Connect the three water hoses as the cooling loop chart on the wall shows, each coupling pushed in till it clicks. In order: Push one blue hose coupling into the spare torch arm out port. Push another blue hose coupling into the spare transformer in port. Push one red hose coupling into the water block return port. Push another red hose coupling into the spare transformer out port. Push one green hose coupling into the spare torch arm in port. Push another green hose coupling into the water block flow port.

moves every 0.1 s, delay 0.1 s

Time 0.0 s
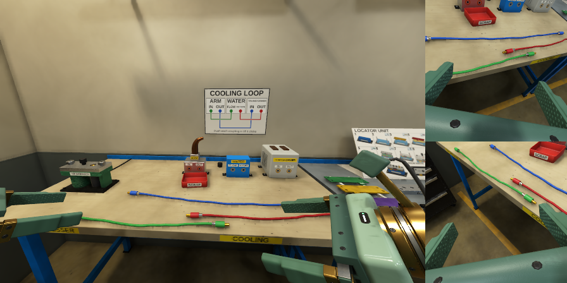C514 R526554301432550554559492580110e618571256 L425552312551545573583495445110e371590249 E511515

hold
E494510
E482534
E467561
E459577
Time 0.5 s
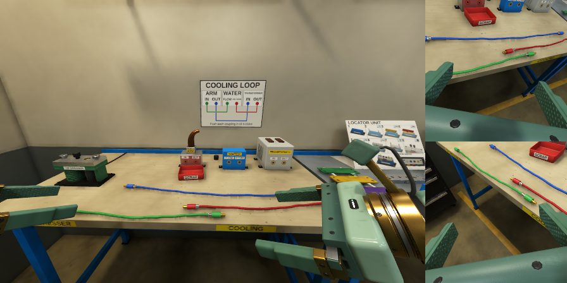C521 R521551302429550550554492584110e616568263 L420549308547545576586495450110e370588241 E508521

E463569
E476544
hold
hold
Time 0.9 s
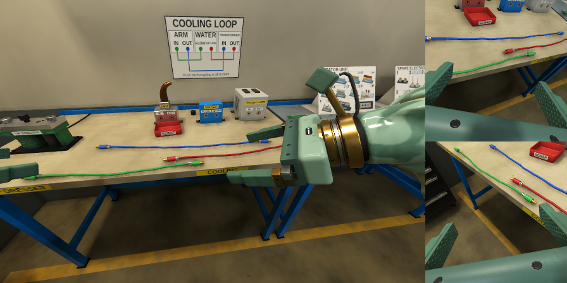C534 R512546305424550541543492590110e611563278 L411544298537545581592495461110e369582226 E500535

hold
hold
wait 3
B502499501
B505497502
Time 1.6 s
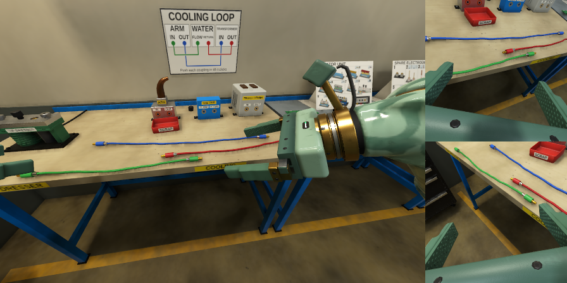C535 R511546305423550541543492590110e611562279 L410543298536545581592495462110e369582225 E500535

B508495502
R501500500 L501500500 B510493503
B513491505
B515489506
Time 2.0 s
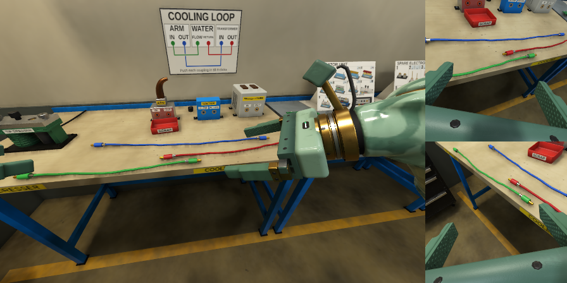C535 R512546305423550541543492590110e611562280 L410544298536545581592495462110e370582226 E500535

B518488506
B520486506
B522485507
B524484508
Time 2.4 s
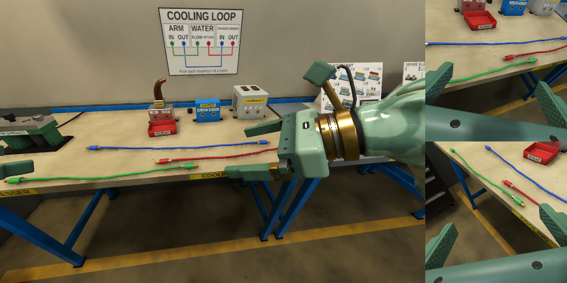C535 R512546305423550541543492590110e611562279 L410544298536545581592495462110e370582225 E500535

B525483509
B526482509
B528482509
L500499500 B528482510
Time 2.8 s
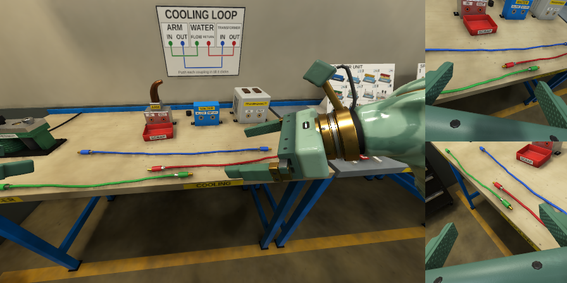C535 R512546305423550541543492590110e611562281 L410544298536545581592495462110e370582226 E500535

B528481510
B528481509
B527482509
B527482509
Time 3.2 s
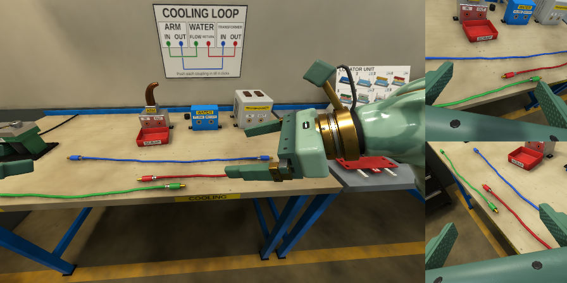C535 R511546305423550541543492590110e611562279 L410543298536545581592495462110e369582225 E500535

B526483509
B524484509
B523484508
B521486507
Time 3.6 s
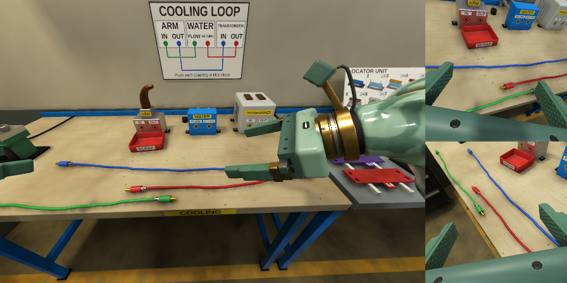C535 R511546305423550540543492590110e611562281 L410543298536545581592495462110e370582226 E500535

B519487506
B517489505
B514491505
B511492504
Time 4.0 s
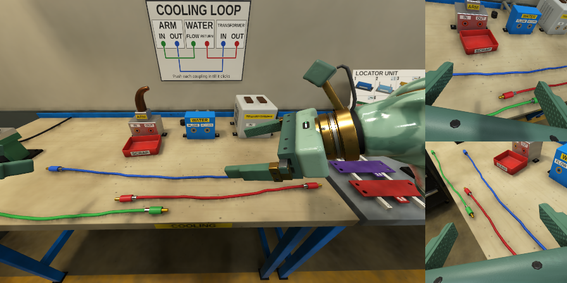C535 R511546305423550540543492590110e611562279 L410543298536545581592495462110e369582225 E500535

B509494503
B506496502
hold
hold
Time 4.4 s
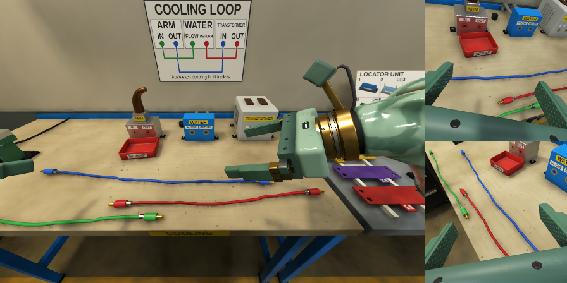C535 R511546305423550540543492590110e611562279 L410543298536545581592495462110e369582225 E500535

R500499499 L500499499
R501500505498503500500 L499499504499498500500
R503500511496507499500 L497499509497496499500
R504499515495511498500 L495498513495494498500
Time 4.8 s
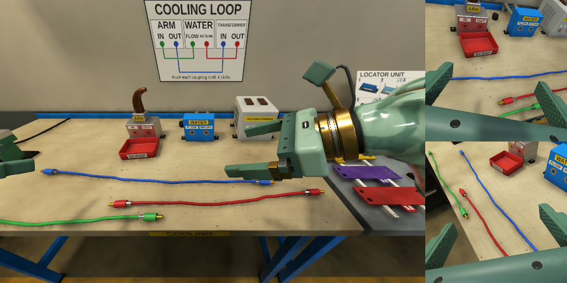C535 R512546307425551542545494589110e610561280 L410543299535547581593494463110e368580225 E500535

R505499518494514498497 L495498516494492498497
R505499519493516499500 L495498520494490498500
R505499519493517499497 L495498522493490498497
R505499518493516498500 L494499522493489498500
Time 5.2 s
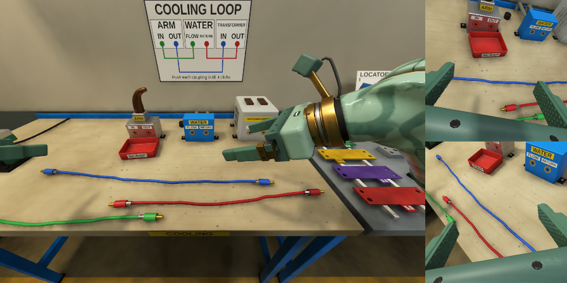C535 R514546315436557552564501577104e607555284 L407543307526553580596489476104e363567228 E500535

R505499516493516499497 L493500522493489498496
R504500515493517499500 L492501521493489498500
R504501514493517499496 L491503519493489497495
R504501512494516499500 L490504518494488497500
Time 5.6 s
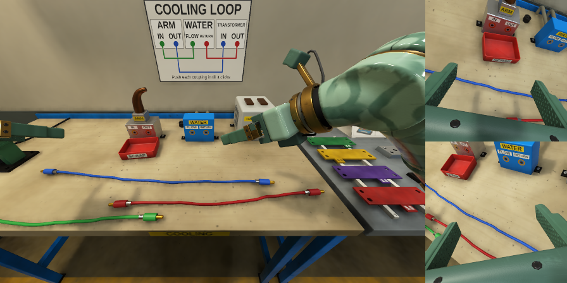C535 R516546323451564560581507558097e603548288 L404543317515562577598484494095e360551229 E500535

R505502511494517499496 L489505516495488497495
R505502510494517499500 L487506514495488497500
R504503508495517499496 L485507513495488497495
R505504507495517499500e492478503 L484508512496488497500
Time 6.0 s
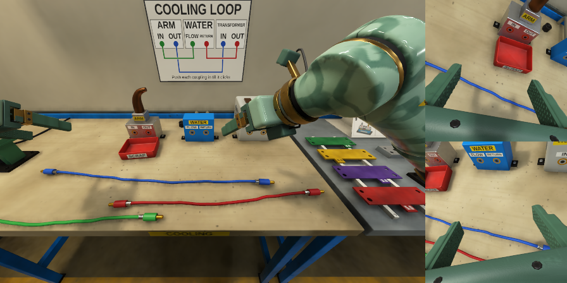C535 R518547327466570563592511538093e600543290 L400545323505567574597480511090e360540229 E500535

R506505507495517499495e494475501 L484509510496488497495
R506505505496517499500e493476501 L483510509496488497500
R506505504496517499496e492478501 L483511508496488496496
R507506504496518499500e492478500 L483512507497488496500
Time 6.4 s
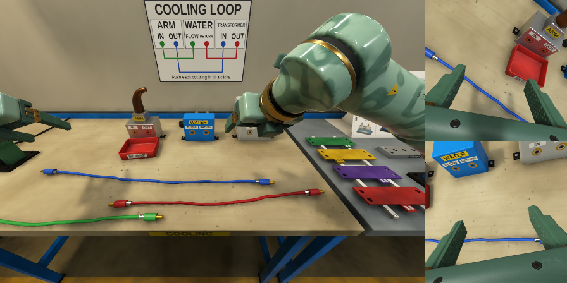C535 R520549330484574565599511511084e596533291 L392550328496572569592477530080e361531230 E500535

R508506503497518499496e492478499 L484512507497487497496
R508507501497517499500e491480499 L484513506497487497500
R508508501497517499497e490483500 L485514506497488497497
R507508500498517499500e489484500 L486514505497488497500
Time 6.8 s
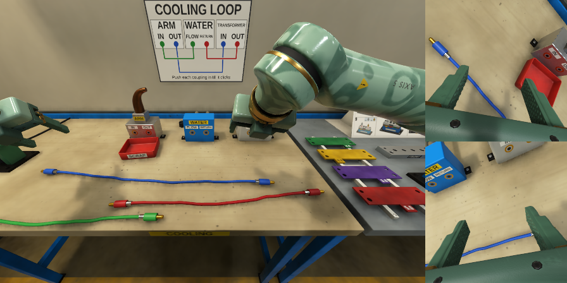C535 R524552332502578563598510484076e592524291 L385556332487576563583473549072e362527232 E500535

R508508499498518499497e488482499 L487514505497487498497
R508508498498518500500e489483499 L488513505497487499500
R508510497498518500497e487487500 L488514504496487500500
R508510497499518499500e487488500 L488513504496487500500
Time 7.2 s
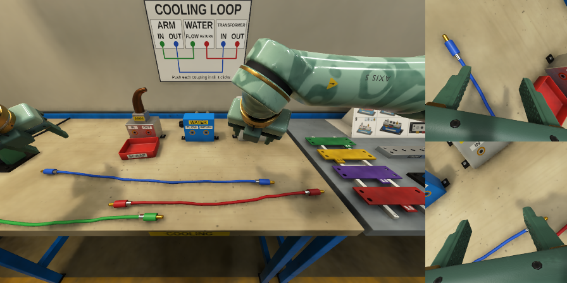C535 R528557332521580556589508454067e586515291 L378563335477580555569474567066e365520238 E500535

R508510496499518499500e487489500 L489512503496488501500
R507510495499517499500e487490500 L489510501496488502500
R507511495499517499500e485492501 L490509500497487503500
R507511494499518499500e485495502 L490508500497488504500
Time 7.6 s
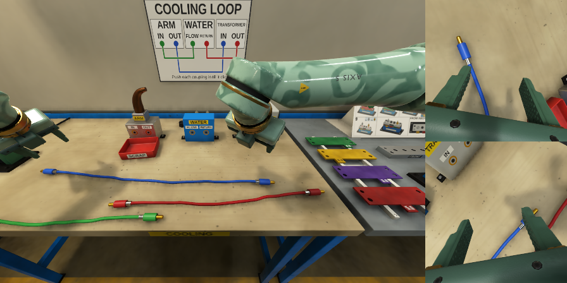C535 R530561330535580548575507434067e582512291 L374568336467583546557479579066e368516243 E500535

R506511493499518499497e486496502 L490507500497488504500
R505512493499518499500e487497502 L490506498496488504500
R504511493499518499500e488500503 L491504497496488505500
R504511493499517499500e486500503 L492504497497488505500
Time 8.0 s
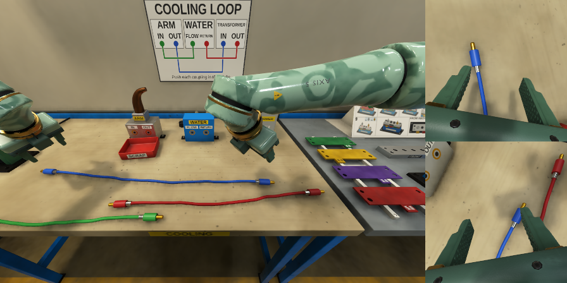C535 R533567327549580534551505414064e574510292 L369571336454582532540487591066e373511251 E500535

R504511493499517499500e488501503 L492504497497488505500
R503510493499518499500e489502503 L493504496497488505500
R502510492499518499500e490505504 L494503496497489505500
R501509493499517499500 L496503497497490505500
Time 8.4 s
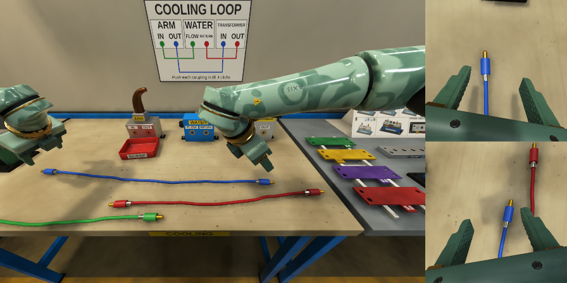C535 R535571325557580520529503404064e570511293 L366573335444580521526493596066e377509257 E500535

R501508494499516499500 L498503497497491504500
R501506495498514500500 L499503497498492503500
R501504496499512500500 L500503497498494503500
R500502498500509500500e495499499 L500502497498495503500
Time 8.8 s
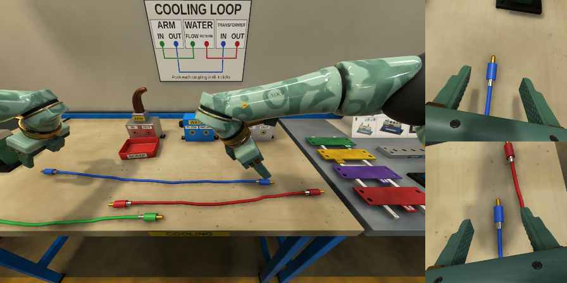C535 R535575322561579502503500400064e566514295 L364575333437577508511498599066e383507264 E500535

R500501498500506500500 L500501498499496502500
R500500499500503500500
hold
hold
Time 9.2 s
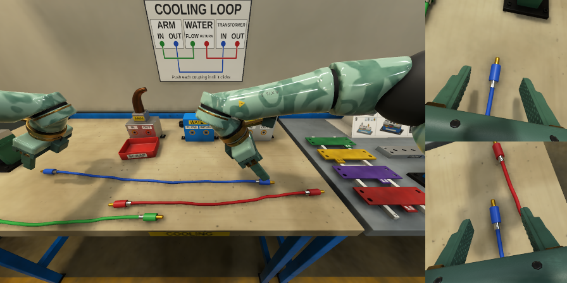C535 R535576322561579497495500400064e565514295 L364576333435576504506500600066e384507266 E500535

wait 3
L500499499
hold
hold
R504507501500501500486 L496506500500500500484
R507516502500501500468 L492514501500500500466
R509524503499501500500 L489522502500499500500
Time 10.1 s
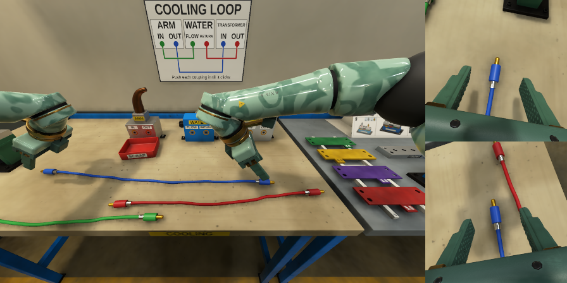C535 R536577322561579497495500400050e565515295 L364577333435576504507500600061e384508266 E500535

R510527503 L489525502
R508525502500501500500 L492523501
R505521500 L495518500
R503515499 L496513499
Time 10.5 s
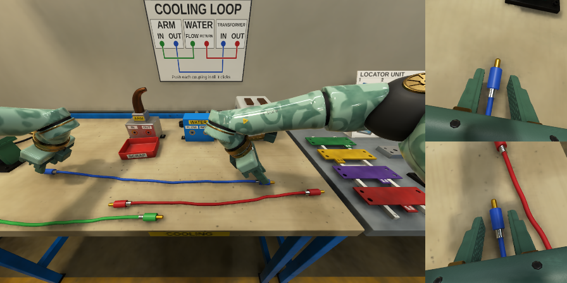C535 R540589323561579495493500400032e568524298 L359588334435576503505500600032e382515269 E500535

R502510499 L498509499
L500504499
hold
R500499500
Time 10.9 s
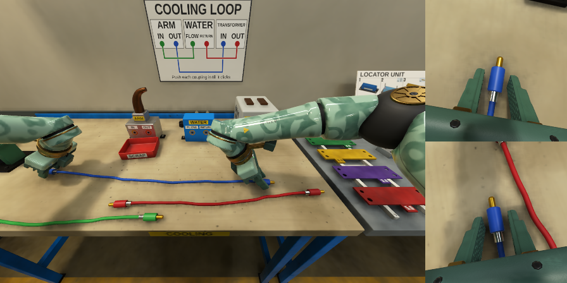C535 R541593323561579495493500400032e569526298 L358592334434575504506500600032e382516269 E500535

R500499500500500500468 L500500500500500500468
L500500500
hold
hold
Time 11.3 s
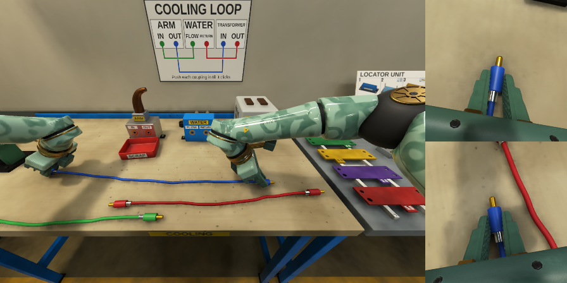C535 R541593323561579495493500400017e569526298 L358592334434575504506500600017e382516270 E500535

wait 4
R501499499
hold
hold
hold
R500489501500499500500 L503489501
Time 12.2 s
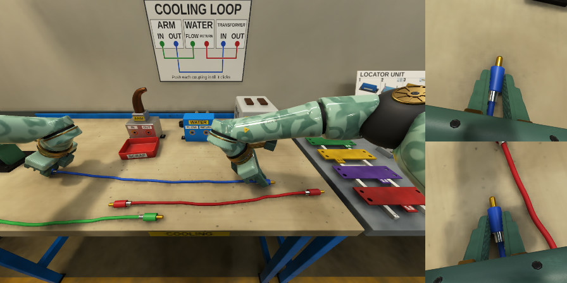C535 R541593323561579495493500400017e569526298 L358592334434575504506500600017e382516270 E500535

R500479503500497500500 L507479503500501500500
R500478504500492500500 L511473504500506500500
R500481504500486500500 L515472505500512500500
R500483506500483500500 L518475506500515500500
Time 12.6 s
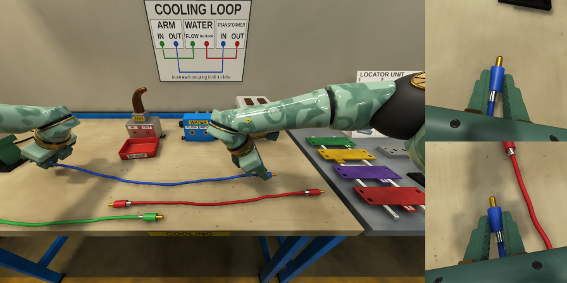C535 R541585325561579501502499400017e569520297 L362583336435575508512500599017e383512268 E500535

R499484508501483500500 L521480507500516500500
R499485509501483500500 L525485508500517499500
R499486511500482500500 L527490509500517499500
R499488513500482500500 L528494509500517500500
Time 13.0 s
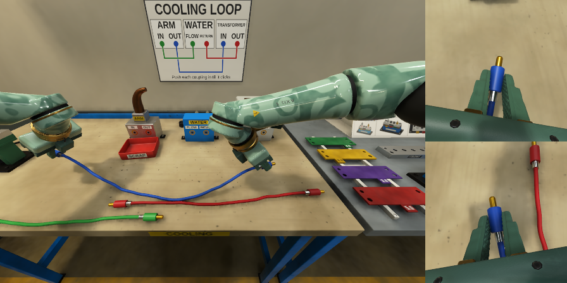C535 R540578330558579519532500405017e572513294 L373575340440576526540500592017e383506263 E500535

R499491514500482500500 L529497509500517500500e498501498
R499493515500482500500 L529499509500517499500e497503499
R499494516501483500500 L529500509500517499500
R499496517501483500500 L529500509501517499500
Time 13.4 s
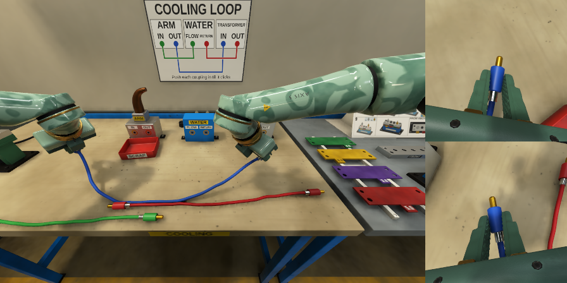C535 R540575337551579534556500417017e576511292 L386574344448576540562501578017e383506263 E500535

R499498517500482500500 L529500508501517499500
R498499517500482500500 L529500509500517499500
R498499516500483500500 L529500509500517500500
R499500516500482500500 L530500508500517500500
